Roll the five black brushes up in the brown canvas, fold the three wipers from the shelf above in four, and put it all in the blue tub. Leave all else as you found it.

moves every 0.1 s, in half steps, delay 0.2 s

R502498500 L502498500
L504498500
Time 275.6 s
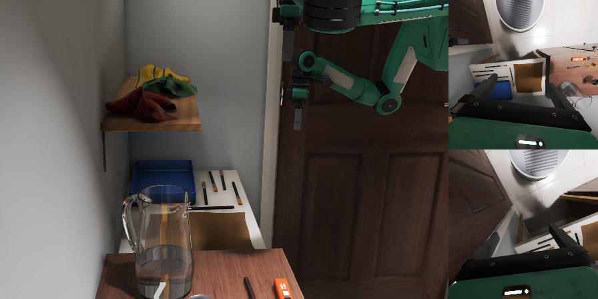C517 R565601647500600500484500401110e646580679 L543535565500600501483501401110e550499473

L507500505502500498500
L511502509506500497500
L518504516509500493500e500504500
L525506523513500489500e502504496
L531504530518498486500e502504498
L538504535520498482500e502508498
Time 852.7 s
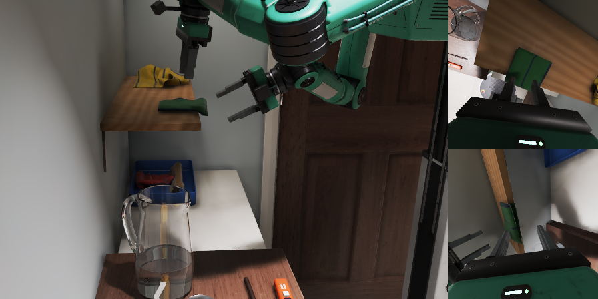C517 R502566551411545490545589505060e601567631 L480544541486598510466485593038e534511460

L547498439513470506500
L547500439515470506500
L547500441515470506500
L547500443514472504500
L549502445512470503500
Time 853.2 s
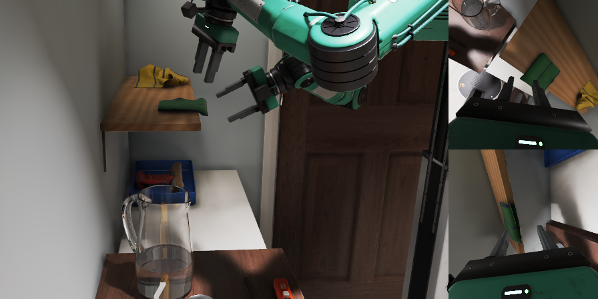C517 R502566551411545490545589505060e601567631 L491543524474595520444469577041e549517438

L550504454512470503500
L553508464510470501500
L553512474508468501500
L555516480506468501500
L552516482506468499500
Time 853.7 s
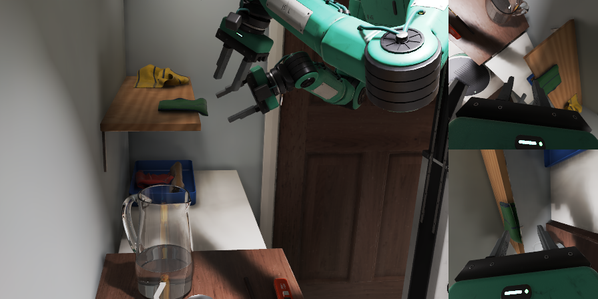C517 R502566551411545491545589505060e601567631 L505545511466591522426459554041e567521423

L544512487504474498500
L531508492502482498500
L517504496
L506500501500498500500
hold
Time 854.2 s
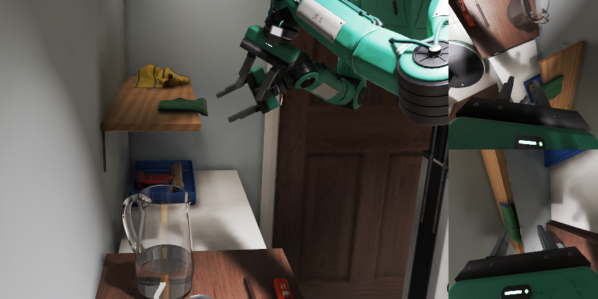C517 R502566551411545491545589505060e601567631 L516548506461591517415458533041e577525418

hold
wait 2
L502498504
L501498506
hold
hold
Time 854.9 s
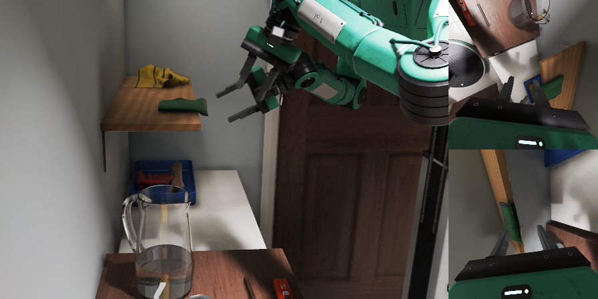C517 R502566551411545491545589505060e601567630 L516548507461591517415458533041e578525418

hold
R498500502
R490502503500500502500
R482504502500500504500
R476504501500500504500
R468504500497500506500
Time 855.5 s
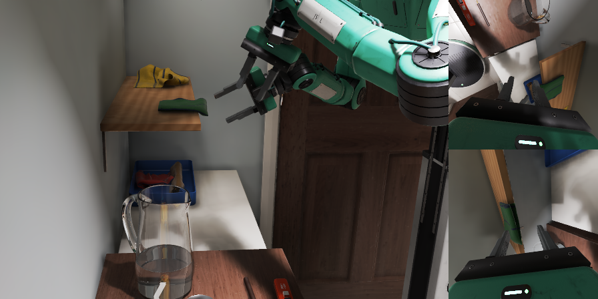C517 R500567551411544491544590505060e600567630 L516548507461591517415458533041e578525419

R462502500497500506496
R462500498499500506500
R464496498499500506496
R472492499500500504500
R480486500500500504496
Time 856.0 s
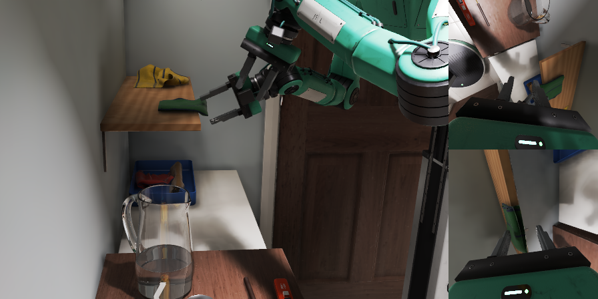C517 R490568550409540490539592504052e594567629 L516548507461591517415458533041e578525419

R488484501
R496484502500500502496
R502486502
R504490502500500500496
R504496502
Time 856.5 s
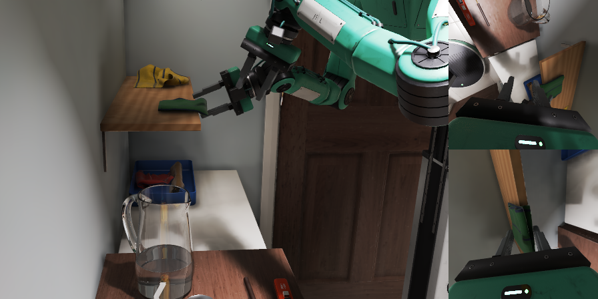C517 R486564550408537490537593504044e590566628 L516548507461591517415458533041e578525419

R504498502500500500496
R504500502
R504500502500500500496
R504500502
R504500500500500502496
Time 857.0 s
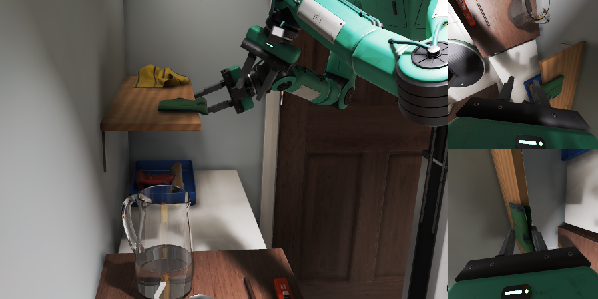C517 R486564550408538490537593504032e590566628 L516548507461591517415458533041e578525419

hold
R502500502498500500496
hold
R502498502500500500496
hold
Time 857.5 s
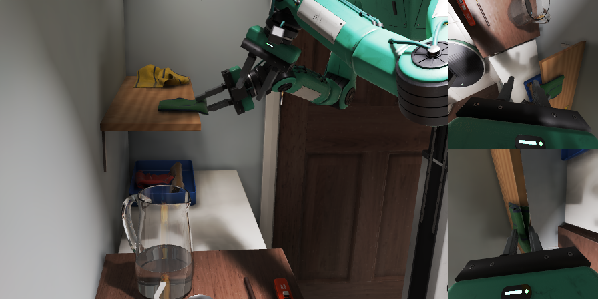C517 R487564550408537490537593504024e591567628 L516548507461591517415458533041e578525419

R502498502500500500496
hold
R502498502500500500496
hold
R502498502500500500496
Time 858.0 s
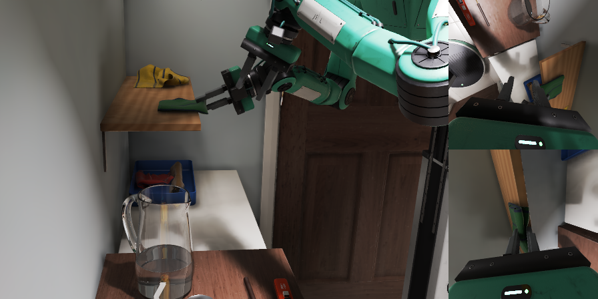C517 R487564550408537490537593504013e591567628 L516548507461591517415458533041e578525419

hold
R502498500500500500497
hold
R504500502500500500497
hold
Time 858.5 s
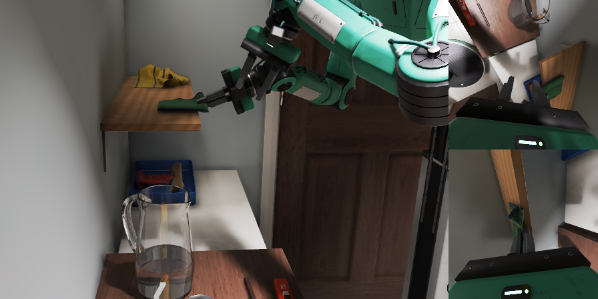C517 R486564549408538490537593504004e591567628 L516548507461591517415458533041e578525419

hold
R502500502500500500505
hold
hold
hold
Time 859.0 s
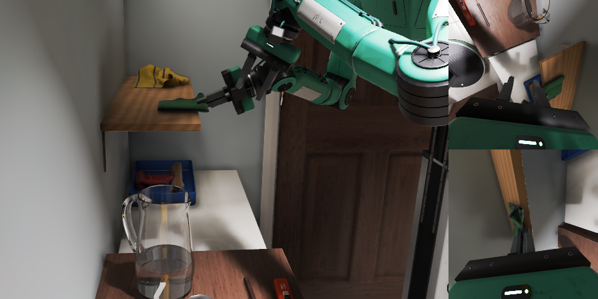C517 R487564550408537490537593504004e591567628 L516548507461591517415458533041e578525419

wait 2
R504492502
R508486503500500498500
R510478503500500496500
R513472506501500494500
R517466506501500492500
R519462506501500492500
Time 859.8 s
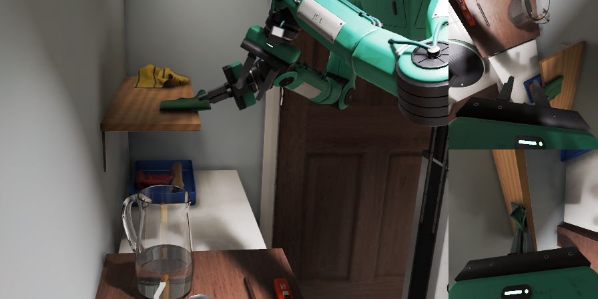C517 R488561550409540490539592505004e591567628 L516548507461591517415458533041e578525419

R519466506499500494500
R517472506499500494500
R514480504501500494500
R512486503
R508492503
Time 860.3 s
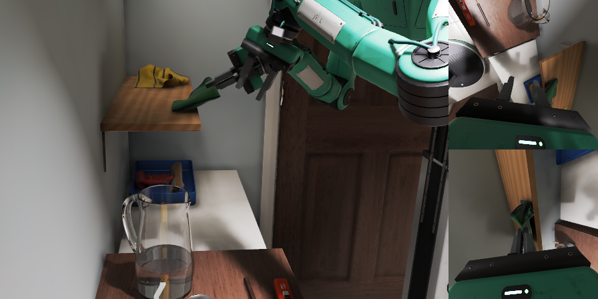C517 R492553551412546490546589505004e589567627 L516548507461591517415458533041e578525419

R504496502
hold
hold
R507494505500500498500
R513490508
R519484510500500496500
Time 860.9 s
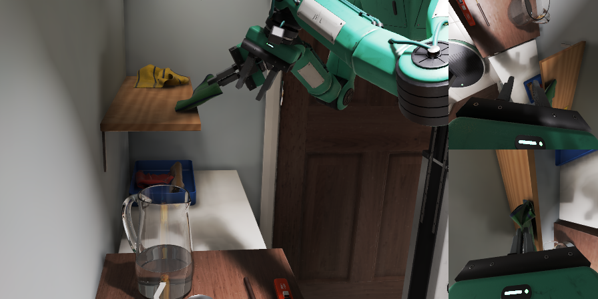C517 R493552551412547490546588505004e589567626 L516548507461591517415458533041e578525419

R523480513501500494500
R526480519501500494500
R527482525501500494500
R525488531501502494500
R520496535501502494500
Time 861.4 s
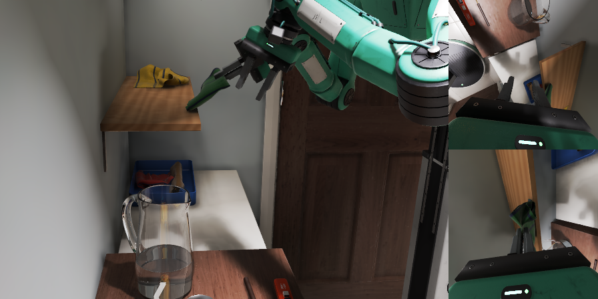C517 R498548554414551491550586506004e590567626 L516548507461591517415458533041e578525419

R516506538500500496500
R513514542500500498500
R511518546500500498500
R509520545500500496500
R509520545
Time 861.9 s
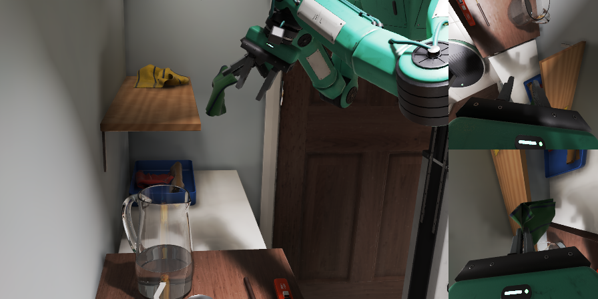C517 R503548563417554491554584506004e594566634 L516548507461591517415458533041e578525419

R509520543500500498500
R508516537500500498500
R508512533
R507508525500500498500
R504506517
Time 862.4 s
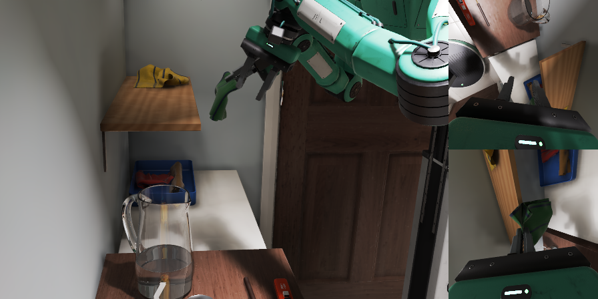C517 R505554575418557491556582506004e601563646 L516548507461591517415458533041e578525419

hold
R502500502
hold
hold
hold
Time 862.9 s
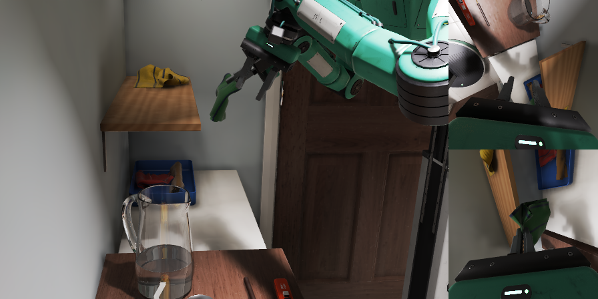C517 R505555579419557491557582506004e602562650 L516548507461591517415458533041e578525419

hold
hold
hold
hold
hold
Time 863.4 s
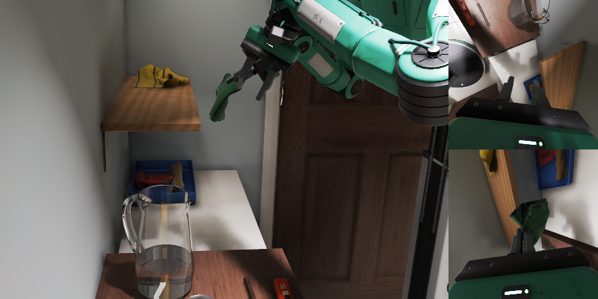C517 R505555579419558491557582506004e602562650 L516548507461591517415458533041e578525419

hold
hold
hold
hold
R504500502
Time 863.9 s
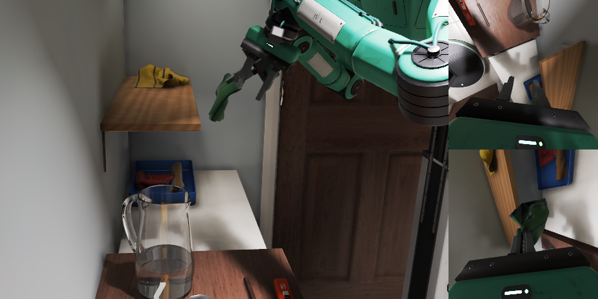C517 R505555579419557491557582506004e602562650 L516548507461591517415458533041e578525419

R504504502 L504504500
R502514502e496516500 L504514500e500514500
R502524500e494530497 L502524500e498528500
R502534500e494540497 L502534500e498536500
R502542500e498542500 L500542502e500540500
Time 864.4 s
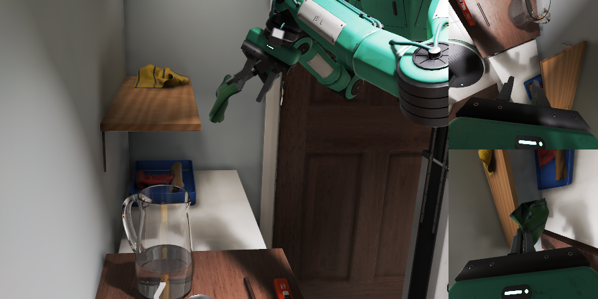C517 R505557579419558491557582506004e603563651 L516550507461591517415458533041e578526418

R502550502e502542500 L502550502e504546500
R502546502e502540500 L504546500e504544500
R502540500e498540500 L504540500e502540500
R504538500e496540500 L502538500e500540500
R502538500e498542500 L502540500e498540500
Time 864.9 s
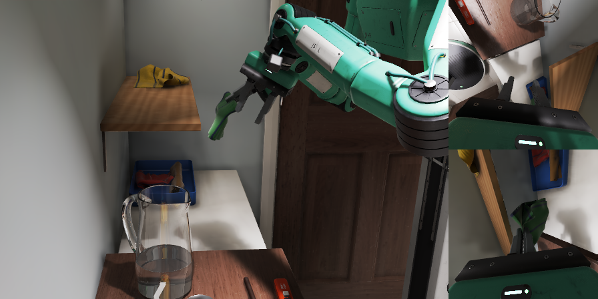C517 R505569579419558491557582506004e603574651 L516562507461591517415458533041e578538418

R502540500e498542498 L502540502e500542500
R502538500e496542498 L502538502e498542502
R502538502e496542500 L502538500e498540500
R502540502e498542500 L502538500e500542500
R502542500e498542500 L502540502e500542500
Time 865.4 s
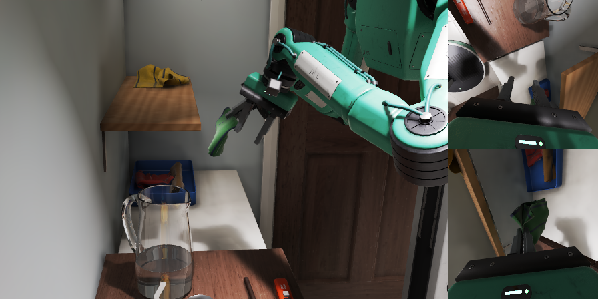C517 R505581579419557491557582506004e603585651 L516574507461591517415458533041e578549419

R502540500e498542498 L502540502e500542500
R502538502e498540498 L502538500e500540500
R504538500e498540500 L502538500e500540500
R504536500e496540500 L502536500e498540500
R502538502e496542500 L502538500e500540500
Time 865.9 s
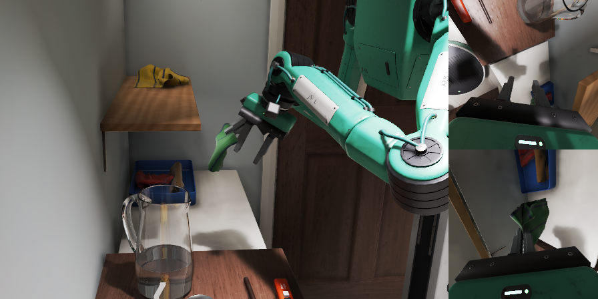C517 R505592579419557491557582506004e603597651 L516585507461591517415458533041e578560418

R500540502e496542498 L502540502e500542500
R502538500e496542498 L502538502e500542502
R502534500e496542498 L502534500e498540500
R502528500e492542497 L504528500e496538500
R502518500e492532497 L502518500e494526499
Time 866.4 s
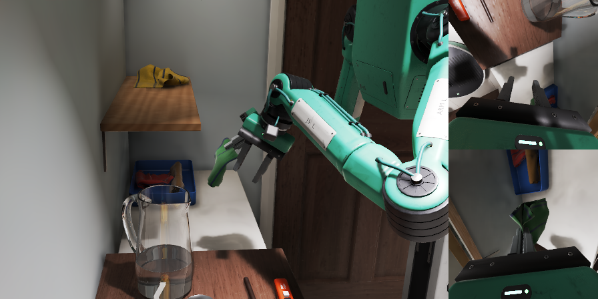C517 R505603579419558491557582506004e603608651 L516596507461591517415458533041e578572419

R502508500 L502508502
hold
hold
hold
hold
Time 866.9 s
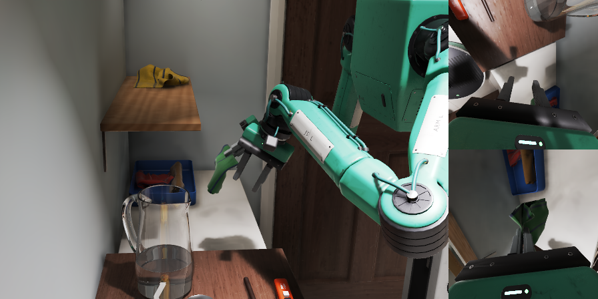C517 R505608579419557491557582506004e602614650 L516600507461591517415458533041e577577418

hold
hold
hold
hold
hold
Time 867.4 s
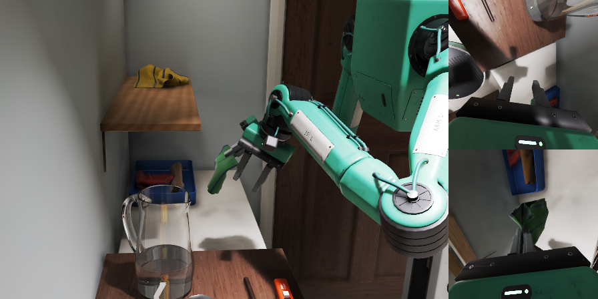C517 R505608579419557491557582506004e602614650 L516601507461591517415458533041e577577418

hold
R497500508500502500500
R492500513
R486500520500504500500
R479502526500506502500
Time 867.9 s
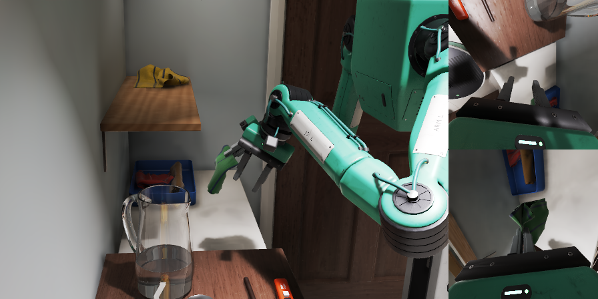C517 R505608579419558492557582506004e602614651 L516601507461591517415458533041e578577418

R474502533500506502500
R469502537500506502500
R467502540500508500500
R469502541500508500500
R469502541500508502500
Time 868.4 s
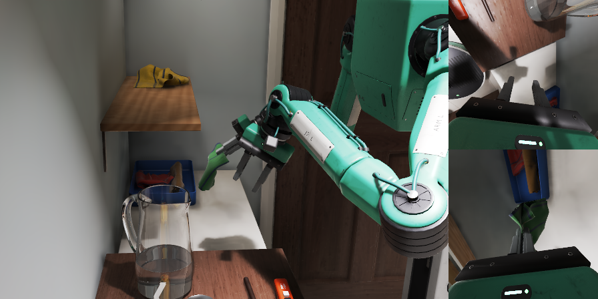C517 R498609587418557496557582503004e600613654 L516601507461591517415458533041e578577418

R467504538500508502500 L502498500
R467504538500508502500
R467506538500508500500
R468508536
R466512536500504498500
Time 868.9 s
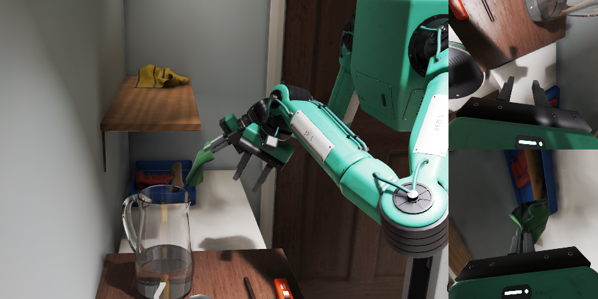C517 R489610598417556502556583499004e597611658 L516601507461591517415458533041e578577418

R466516532
R466516530498502498500
R473516527
R477514521500500498500
R482510516
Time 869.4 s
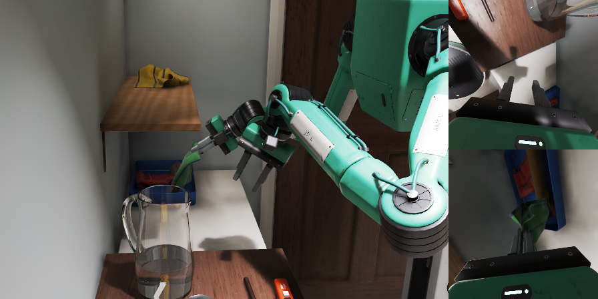C517 R479615607418558505558582497004e593609661 L516601507461591517415458533041e578577418

R489506511
R495502505
hold
hold
hold
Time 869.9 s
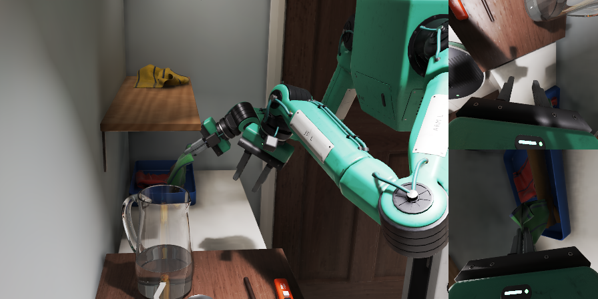C517 R474617611419558504558581497004e591607663 L516601507461591517415458533041e578577418

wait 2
R498502500498500498500
R492504501498498496500
R486506502500498496500
R482510502501498494500
R476514501499498492500
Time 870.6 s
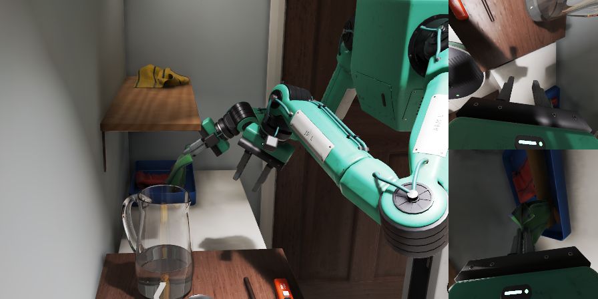C517 R473618611420560504560580497004e590607663 L516601507461591517415458533041e578577418

R472518501499496492500
R470518500499496492500
R470518500499496492500
R470518498499496490500
R470516498501496490500
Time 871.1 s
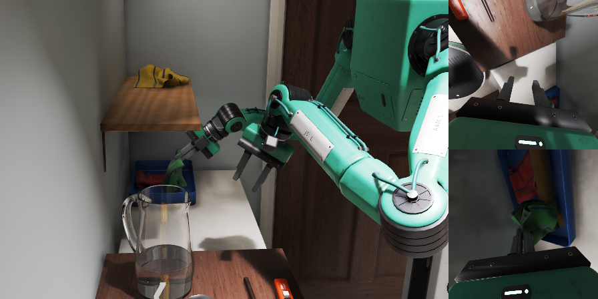C517 R466623611424565502565576498004e583606662 L516601507461591517415458533041e578577418

R470516498501496490500
R470518498499496490500
R470518498499496492500
R470516496499494492500
R470518496501494488500
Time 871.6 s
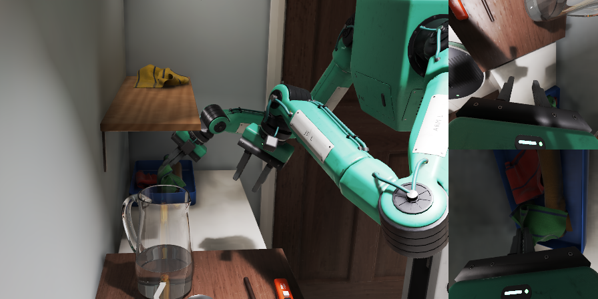C517 R457628611431572499572569501004e573604660 L516601507461591517415458533041e578577418

R472520499502496486500
R474522497500496486500
R474522497500496486500
R476522499502496486500
R478524497502496484500
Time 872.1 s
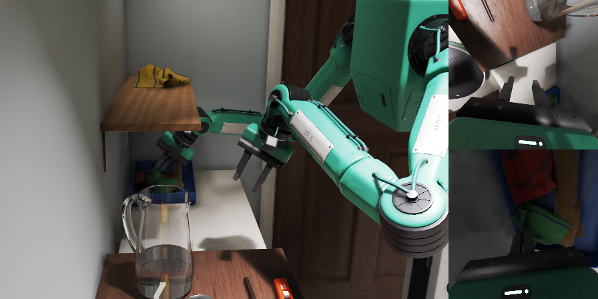C517 R448634610439579496579561505004e563601657 L516601507461591517415458533041e578577418

R480522498502496484500
R482516498501496488500
R488512499501498492500
R494508499501498494500
hold
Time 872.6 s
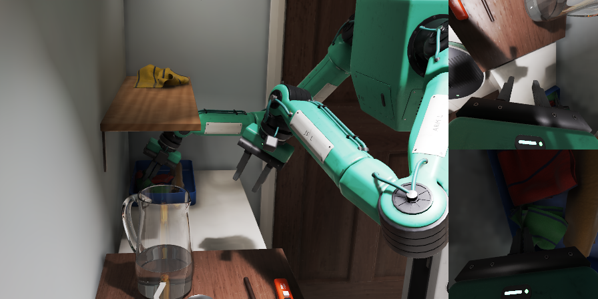C517 R442641609451587495587549509004e553597651 L516601507461591517415458533041e578577418

hold
hold
hold
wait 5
R502494500500500504500
R502486500499500510500
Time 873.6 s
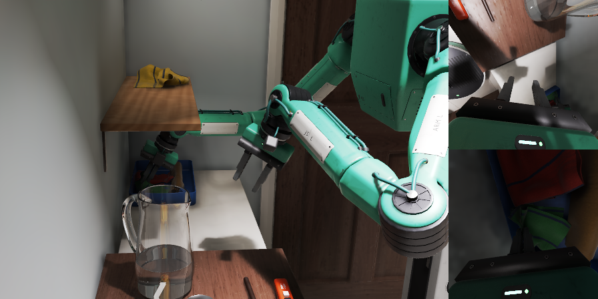C517 R441642609453588495588547510004e551597650 L516601507461591517415458533041e578577418

R502478502498502516500
R502472502498502520500
R502464500497500526500
R502458500497500528500e533516512
R502456500496500530500e533516508
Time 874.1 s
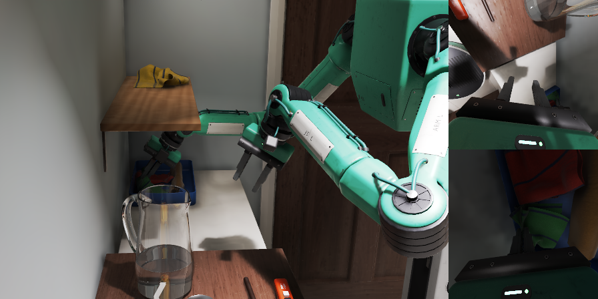C517 R441637609442581494581558508004e555598653 L516601507461591517415458533041e578577418

R502456500496500530500
R502460500497500524500
R502466500498500520500
R500474500498500514500
R500482500499500510500
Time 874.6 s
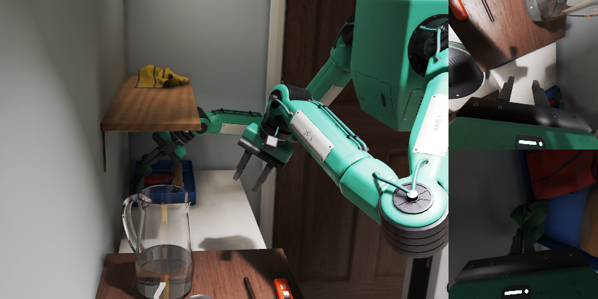C517 R441626609424564492564577506004e564601656 L516601507461591517415458533041e578577418

hold
hold
hold
hold
hold
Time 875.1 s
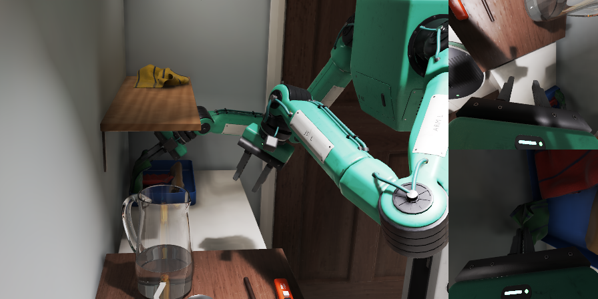C517 R440623609420559491559581506004e567602657 L516601507461591517415458533041e578577418

hold
hold
hold
hold
hold
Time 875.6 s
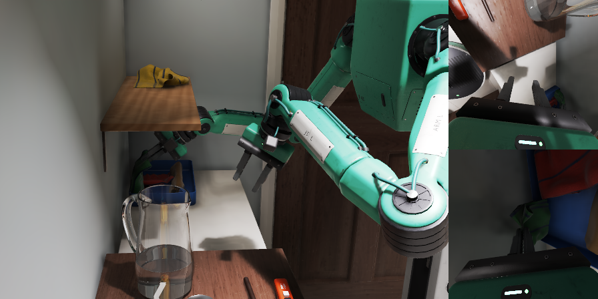C517 R440623609420559491559580506004e567602657 L516601507461591517415458533041e578577418

hold
R506500501502500502500
R510504501
R512510499
R514512500
